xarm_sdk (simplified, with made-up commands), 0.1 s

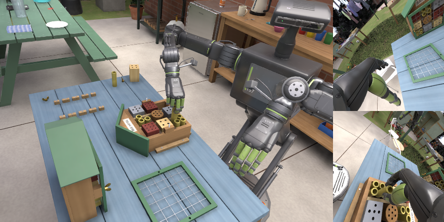R 367 -231 154, -1 -1 -100, 49 87 -1, 19, tips 16 31 125, 21 64 125, 5 65 125, -10 40 66, -21 39 59. L 501 162 267, 0 0 -100, -100 0 0, 96, tips 15 12 123, 21 -106 124, 4 -106 125, -13 -107 122, -28 -104 102. Base. Camera 1025 323 771, -59 -55 -60, -72 69 8
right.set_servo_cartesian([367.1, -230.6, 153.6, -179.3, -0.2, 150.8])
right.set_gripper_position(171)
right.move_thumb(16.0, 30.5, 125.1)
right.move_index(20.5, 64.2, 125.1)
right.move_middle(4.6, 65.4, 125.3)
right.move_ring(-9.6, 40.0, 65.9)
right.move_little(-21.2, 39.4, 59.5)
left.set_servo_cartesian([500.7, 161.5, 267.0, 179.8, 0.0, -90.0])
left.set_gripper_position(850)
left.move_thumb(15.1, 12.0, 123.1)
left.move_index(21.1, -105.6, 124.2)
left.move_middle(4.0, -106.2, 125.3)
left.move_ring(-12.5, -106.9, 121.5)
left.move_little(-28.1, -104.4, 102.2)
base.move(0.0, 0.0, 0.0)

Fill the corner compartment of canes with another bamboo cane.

right.set_servo_cartesian([368.9, -232.2, 131.6, -179.3, -0.2, 150.8])
right.set_gripper_position(37)
right.move_thumb(14.8, 42.7, 121.7)
right.move_index(20.2, 61.3, 124.4)
right.move_middle(5.1, 55.7, 121.4)
right.move_ring(-9.6, 40.0, 66.0)
right.move_little(-21.0, 39.5, 59.6)
left.set_servo_cartesian([500.7, 161.6, 267.0, 179.8, 0.0, -90.0])
base.move(-0.1, -0.2, 0.0)
